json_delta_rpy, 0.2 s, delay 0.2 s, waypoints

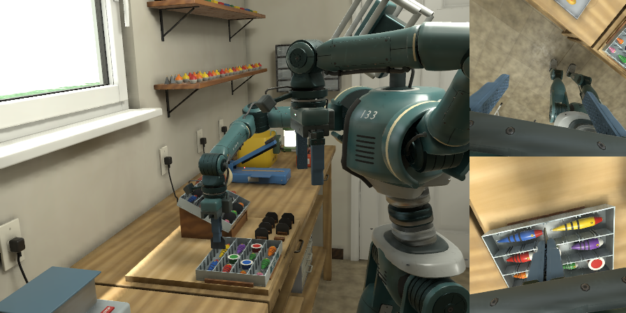R 483 -122 95, -1 0 -100, -36 -93 0, 1. L 314 274 375, 0 0 -100, 0 -100 0, 110. Base. Camera 517 1134 603, -7 -97 -22, -100 8 -5

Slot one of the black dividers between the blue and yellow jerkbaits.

{"right": {"position": {"x": 2.7, "y": -0.4, "z": -6.7}, "rotation": {"roll": 0.3, "pitch": -0.1, "yaw": -0.6}, "grip": 0.00}, "left": {"position": {"x": -0.2, "y": -0.4, "z": 0.1}}, "base": {"forward": 0.1, "left": 0.4, "turn_left": 0.0}}
